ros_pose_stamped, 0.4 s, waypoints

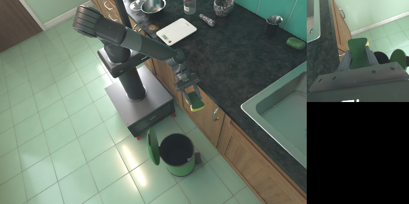R 669 147 887, 74 -7 -66, -9 -100 0, 45. Camera 1086 -159 1722, -53 14 -83, 51 84 -19
pose: {position: {x: 0.6686, y: 0.1467, z: 0.8871}, orientation: {x: 0.911, y: -0.042, z: 0.409, w: 0.018}}
gripper: {position: 0.0454}

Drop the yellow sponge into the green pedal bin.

pose: {position: {x: 0.6684, y: 0.0788, z: 0.8023}, orientation: {x: 0.913, y: -0.047, z: 0.405, w: 0.023}}
gripper: {position: 0.0435}
